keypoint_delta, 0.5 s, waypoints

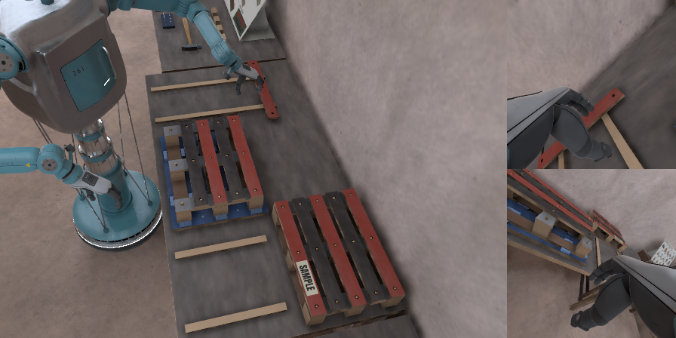R -418 1097 735, 0 100 1, 98 0 -18, 70, tips 15 4 125, 21 89 126, 4 89 125. L 35 1137 1330, 0 100 -1, -97 0 -23, 69, tips 16 -5 124, 21 -89 125, 4 -88 125. Base. Camera 1245, 4 78 63, 100 -5 0

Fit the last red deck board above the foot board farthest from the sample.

R500500500505500499496500501t500500500i500500500m500500500 L567549629495499501504500505t500501500i500500500m500500500 B500500500
